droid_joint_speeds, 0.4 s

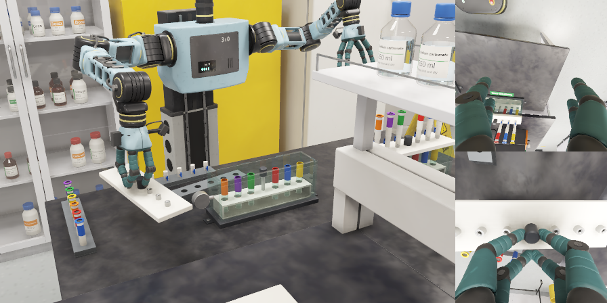R joints 108 60 -117 68 96 -81 -2, 540 -490 163, 5 -10 -99, 99 12 3, 15, tips 19 -14 130, 19 16 131, -19 6 131, -19 -4 131. L joints 127 107 -94 121 93 -107 -75, 340 460 293, 26 0 -97, 0 100 0, 112, tips 19 66 131, 19 -66 131, -19 -66 131, -19 66 131. Torso joints 688. Base. Camera 1462 -810 615, -78 49 -38, 54 84 -3

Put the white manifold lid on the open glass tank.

[0.03, -0.34, 0.07, 0.27, 0.10, 0.03, -0.47, 1.00, 0.000, 0.000, 0.000, 0.000, 0.000, 0.000, 0.000, 0.000, 0.000, 0.000, 0.000, 0.000, 0.00, -0.01, 0.01, 0.00, 0.01, -0.01, 0.00, 0.00, 0.000, 0.000, 0.000, 0.000, 0.000, 0.000, 0.000, 0.000, 0.000, 0.000, 0.000, 0.000, -0.003, 0.000, 0.000, 0.000]
